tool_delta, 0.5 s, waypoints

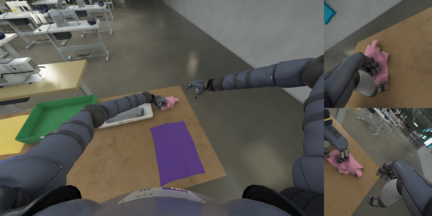R 206 522 534, -9 98 15, -53 -18 83, 60, tips 15 9 125, 21 84 126, 4 85 125, -13 85 122, -27 86 109. L -1 669 531, 6 100 6, -73 8 -67, 31, tips 15 -26 124, 21 -70 125, 5 -73 125, -13 -70 122, -27 -71 109. Base. Head 0 52. Camera 685, 0 79 62, 100 0 0

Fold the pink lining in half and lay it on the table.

R500500500500500500501t500500500i500500500m500500500r500500500l500501500 L500505502500500500471t502482495i500512498m500509498r500507500l500505500 B500500500
